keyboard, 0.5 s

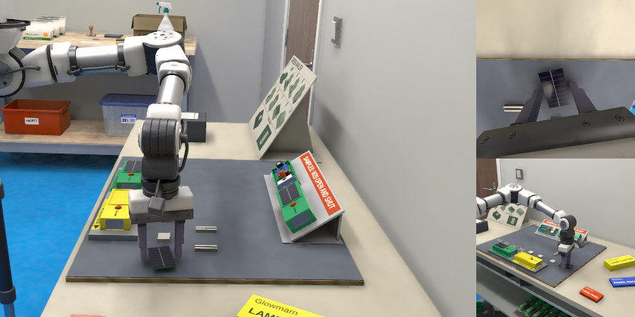R -119 492 844, 0 100 0, -96 0 -29, 53. Base. Camera 1346, 2 33 94, 100 -5 0

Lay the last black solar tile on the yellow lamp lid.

> x17
